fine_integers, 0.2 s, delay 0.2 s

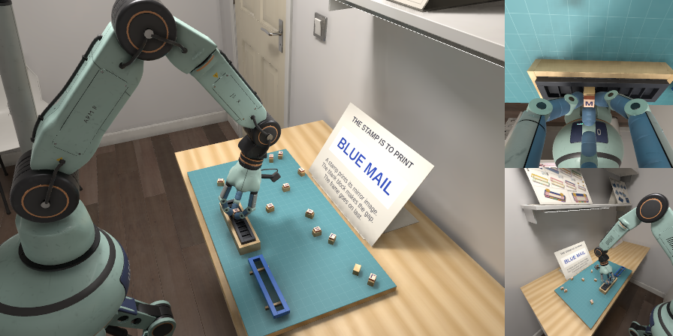R 356 8 71, -35 -1 -94, -45 -88 18, 10, tips 0 -14 147, 13 8 146, -8 5 144. Base. Camera 169 -698 755, 26 76 -60, 94 -35 -3
35620,847,7106,29066,-7440,-5137,974,0,-1449,14660,1270,788,14614,-789,466,14409,0,0,0

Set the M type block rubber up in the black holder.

35615,852,7124,29069,-7439,-5130,1007,0,-1604,14662,1324,843,14617,-883,514,14410,2,-1,0
